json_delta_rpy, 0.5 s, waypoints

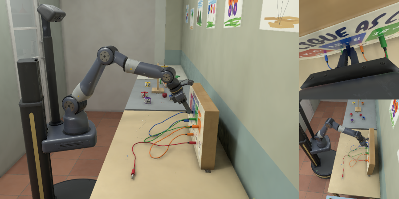R 627 -342 164, 49 -18 -85, -34 -94 0, 12. Base. Camera 23 -1516 612, 30 91 -29, 95 -31 1

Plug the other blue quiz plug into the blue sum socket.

{"arm": {"position": {"x": -3.8, "y": 0.5, "z": -0.6}, "rotation": {"roll": -0.9, "pitch": -2.0, "yaw": -0.3}, "grip": 0.00}, "base": {"forward": 1.3, "left": -0.5, "turn_left": 0.0}}
